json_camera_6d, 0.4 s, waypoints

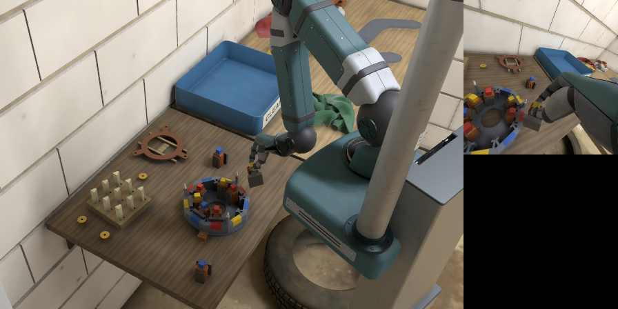R 61 27 1512, -38 71 59, -18 -68 71, 3, tips 15 33 125, 16 59 125, 7 44 63. Base. Camera 1214, 5 -73 -68
{"arm": {"position": [0.061, 0.027, 1.512], "rotation": [-0.908, -0.155, -0.389, -0.185, -0.684, 0.705], "gripper": 0.003, "thumb": [0.015, 0.033, 0.125], "index": [0.016, 0.059, 0.125], "middle": [0.007, 0.044, 0.063]}, "base": [0.000, 0.000, 0.000]}

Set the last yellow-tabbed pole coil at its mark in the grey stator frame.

{"arm": {"position": [0.013, 0.061, 1.463], "rotation": [-0.699, 0.430, -0.571, -0.710, -0.512, 0.483], "gripper": 0.000, "thumb": [0.017, 0.047, 0.120], "index": [0.018, 0.045, 0.120], "middle": [0.007, 0.045, 0.062]}, "base": [0.000, 0.000, -0.001]}
